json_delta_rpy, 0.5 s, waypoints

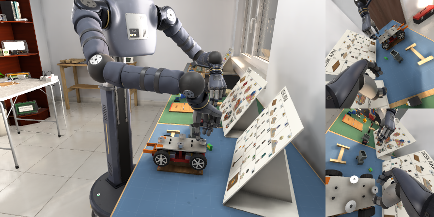R 597 -108 881, 0 0 -100, -9 100 0, 38, tips 15 20 124, 24 73 125, 6 73 125, -10 40 66, -21 40 59. L 449 170 895, 0 0 -100, -67 74 0, 37, tips 14 -20 125, 23 -73 125, 7 -73 125, -10 -40 66, -21 -39 59. Base. Camera 996 -687 1216, -68 66 -33, 70 72 0

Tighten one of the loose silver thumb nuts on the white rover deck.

{"right": {"position": {"x": 1.1, "y": 2.2, "z": -2.0}, "rotation": {"roll": 0.0, "pitch": -0.3, "yaw": 0.7}, "grip": 0.40, "thumb": {"thumb_x": 0.1, "thumb_y": -0.2, "thumb_z": 0.0}, "index": {"index_x": 0.0, "index_y": 0.6, "index_z": 0.0}, "middle": {"middle_x": 0.0, "middle_y": 0.1, "middle_z": 0.0}, "ring": {"ring_x": -0.1, "ring_y": -0.1, "ring_z": -0.4}, "little": {"little_x": -0.5, "little_y": 0.0, "little_z": -0.7}}, "left": {"position": {"x": 0.0, "y": -1.2, "z": 0.0}, "thumb": {"thumb_x": 0.1, "thumb_y": 0.1, "thumb_z": 0.0}, "ring": {"ring_x": 0.0, "ring_y": 0.0, "ring_z": 0.1}, "little": {"little_x": 0.2, "little_y": 0.0, "little_z": 0.0}}}
